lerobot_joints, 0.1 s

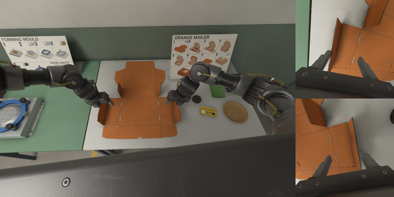R joints 48 35 -70 99 -75 -33 146, 459 -202 97, 11 16 -98, -9 -98 -17, 80. L joints 76 31 -116 94 -47 -13 144, 495 200 98, 8 -17 -98, -9 -98 16, 81. Torso joints 931. Base. Head -7 60. Camera 112 -8 790, 50 -6 -87, -12 -99 0
{"right_j1.pos": 48.2, "right_j2.pos": 35.1, "right_j3.pos": -70.3, "right_j4.pos": 98.7, "right_j5.pos": -75.2, "right_j6.pos": -33.3, "right_j7.pos": 145.7, "right_grip.pos": 73, "left_j1.pos": 76.2, "left_j2.pos": 30.7, "left_j3.pos": -115.8, "left_j4.pos": 93.6, "left_j5.pos": -46.8, "left_j6.pos": -12.8, "left_j7.pos": 144.3, "left_grip.pos": 73, "t1.pos": 931.2, "forward.pos": 0.0, "left.pos": 0.0, "turn_left.pos": 0.0, "pan.pos": -6.9, "tilt.pos": 60.1}

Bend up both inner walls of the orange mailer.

{"right_j1.pos": 47.6, "right_j2.pos": 32.0, "right_j3.pos": -69.7, "right_j4.pos": 96.7, "right_j5.pos": -73.0, "right_j6.pos": -32.7, "right_j7.pos": 144.9, "right_grip.pos": 72, "left_j1.pos": 74.3, "left_j2.pos": 28.8, "left_j3.pos": -113.8, "left_j4.pos": 92.5, "left_j5.pos": -45.0, "left_j6.pos": -11.8, "left_j7.pos": 144.4, "left_grip.pos": 73, "t1.pos": 929.8, "forward.pos": 0.0, "left.pos": 0.0, "turn_left.pos": 0.0, "pan.pos": -7.0, "tilt.pos": 60.1}
